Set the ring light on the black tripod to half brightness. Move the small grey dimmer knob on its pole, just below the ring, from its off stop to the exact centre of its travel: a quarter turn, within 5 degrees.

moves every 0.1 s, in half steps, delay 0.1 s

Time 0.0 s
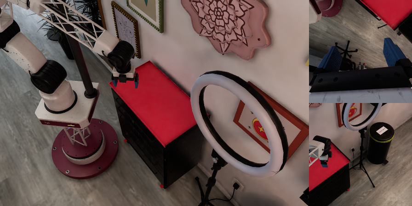C553 R457755473500600500599500487094e323646529

hold
R508504488503500497500
R520510471507500490500
R533518450512500483500
R547524433516500476500
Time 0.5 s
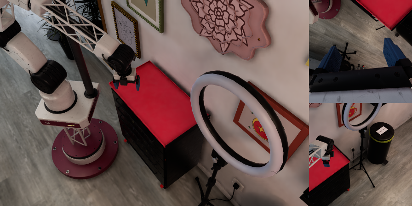C553 R460757469505600504599496487094e326646528

R555530421521500473500
R559530416522500469500
R562532413522500469500
R562530413522500469500
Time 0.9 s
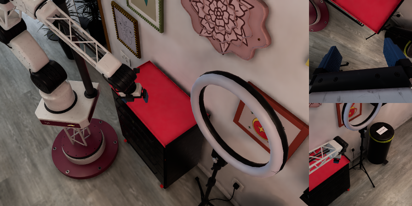C553 R471762452524595519597479485094e339647521

R562530413522500469500
R564530413521502467500e569536430
R564530411521502467500e568542425
R564530413523500467500e570544420
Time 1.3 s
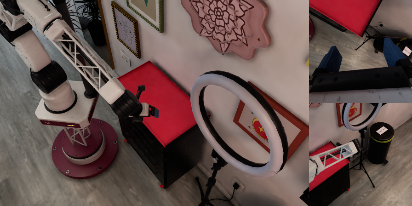C553 R485769434544583534590461480094e355653508

R565528414523500467500
R565528414523500467460
R565528414523500467460
R567528416523502467460
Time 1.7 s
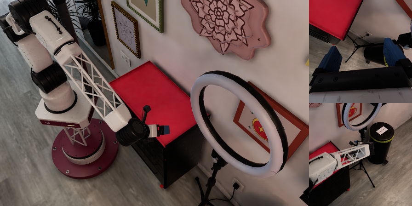C553 R499775416560565547580446472094e371662490

R567528416522502469461
R567528421522500469500e564574413
R566526425522500469500e559582420
R565526428520502471500e558580424
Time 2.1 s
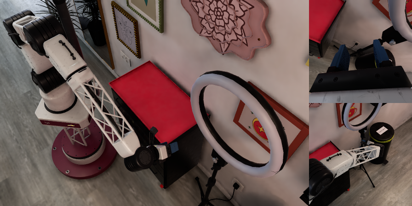C553 R513780399572542555567436462054e385675471

R566524433519502473500e557576426
R569524436521500473500e556588432
R570524439522500471500e550608443
R573524448519500474500e552604449
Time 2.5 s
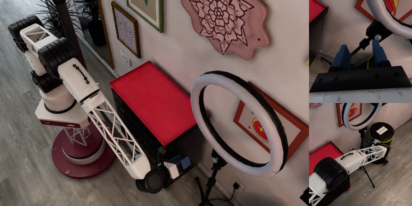C553 R527785385578519560554431452050e397692456

R574522459516502478500
R567518480512502483500e551546464
R556514497507500490500
R534504505504500495500
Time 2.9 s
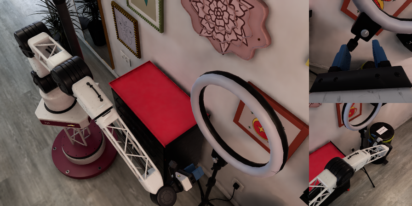C553 R541790378579502561544429445050e408709446

hold
hold
hold
R524500512
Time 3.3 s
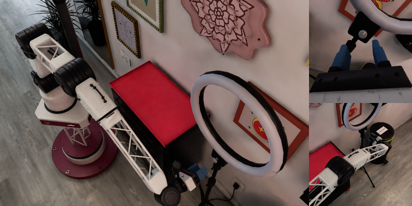C553 R544790378580500561543429444050e411711445

R545500523500502500500
R557500533
R559500534
R551500531
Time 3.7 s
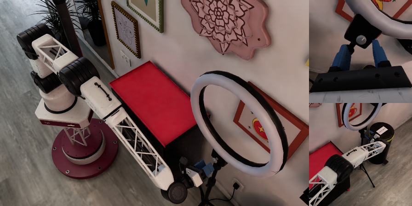C553 R553790383580500560543429444050e415711447

R540500527
R526498519
R517500512
R508500507
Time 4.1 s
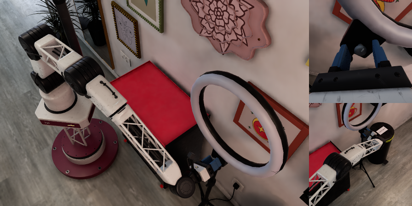C553 R561790388580500560543429443050e419712449

hold
hold
hold
R501500498500502500460
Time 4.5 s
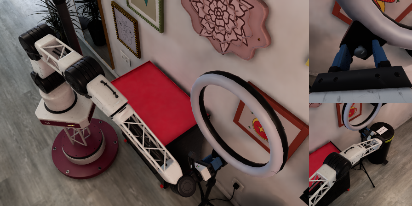C553 R561790389580500560543429444050e420713449

R501500498500502500460
R500500500500500500460
hold
R500500500500500500460
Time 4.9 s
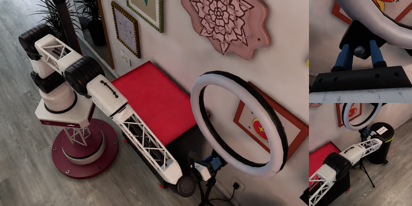C553 R561790389580500560542429443033e419712449

hold
hold
hold
R500500500509500505500
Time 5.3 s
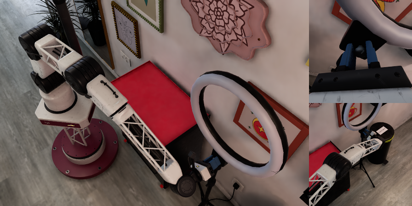C553 R561790389580500560542429443025e420712449

R500500500524500516500
R500500500543500531500
R500500500562500543500
R500500500573500553500
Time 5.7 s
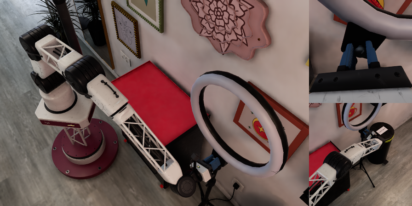C553 R561790389580500560552451430025e420711449

R500500500578500557500
R500500500582500560500e506484494
R500500500584500560500
R500500500577500556500
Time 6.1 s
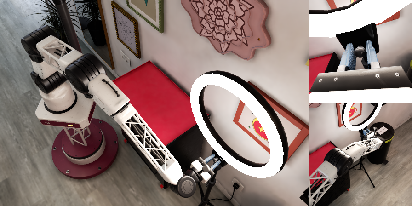C553 R561790389580500560558521421025e422707447

R500500500561500545500
R500500500545500531500
R500500500529500520500
R500500500517500512500
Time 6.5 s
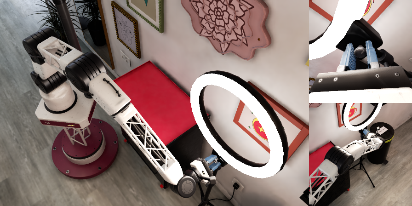C553 R561790389580500559545566440025e424703446

hold
hold
R500500500500500500525
hold
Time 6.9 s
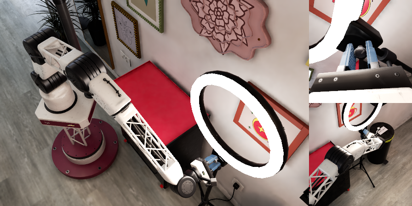C553 R561790389580500559542571443025e424703445

hold
hold
hold
hold
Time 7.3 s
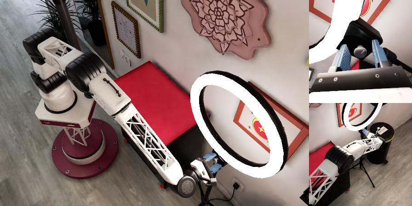C553 R561790389580500559542571443050e424703445

R498500499
R486500491
R471500478
R451498463
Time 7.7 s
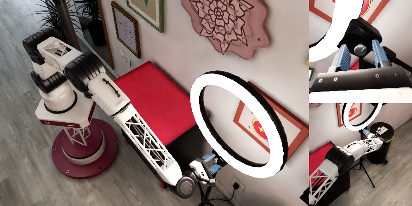C553 R559790387580500559542571443050e423703445

R433500453
R423500444
R423502444
R436500452
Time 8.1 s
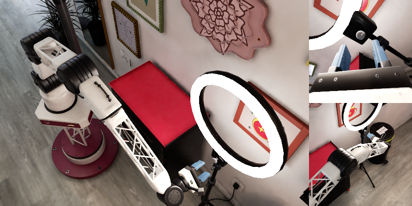C553 R546790377581500559542571443050e417701441

R452500466
R474500483
hold
R500500500
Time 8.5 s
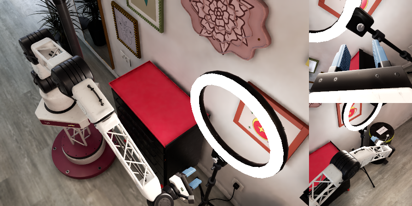C553 R537790371581500559542571443050e412700437

hold
R500500500
hold
hold
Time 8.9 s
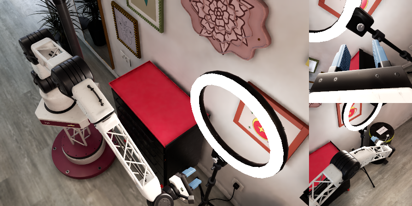C553 R537790371580500559542571443050e412700437

hold
hold
hold
hold
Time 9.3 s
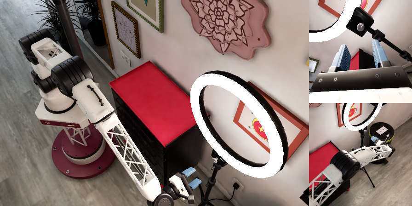C553 R537790371580500559542571443050e412700437

hold
hold
hold
hold
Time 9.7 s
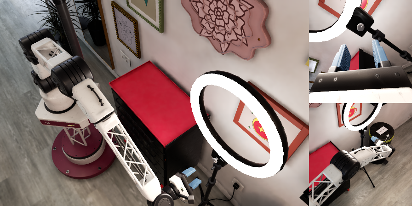C553 R537790371580500559542571443050e412700437

hold
hold
hold
hold
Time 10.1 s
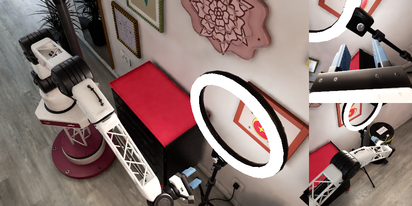C553 R537790371580500559542571443050e412700437

done
